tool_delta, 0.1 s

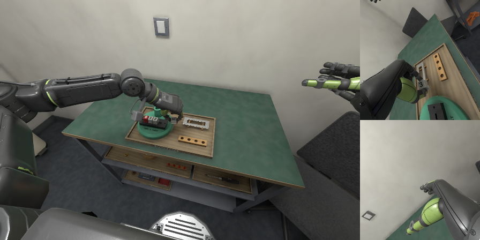R 340 158 297, -57 18 80, 81 -3 58, 96, tips 15 -12 123, 21 106 124, 4 106 125, -13 107 122, -28 104 102. L -25 393 371, 5 97 23, -100 5 0, 9, tips 16 -29 124, 17 -62 125, 7 -45 62, -10 -42 56, -22 -42 51. Base. Camera 514, 0 73 68, 100 0 0

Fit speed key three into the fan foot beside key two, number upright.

R500500500500500500500 L494512501499504462491t502484496i502515495m500500500r500500500l500500500 B500500500
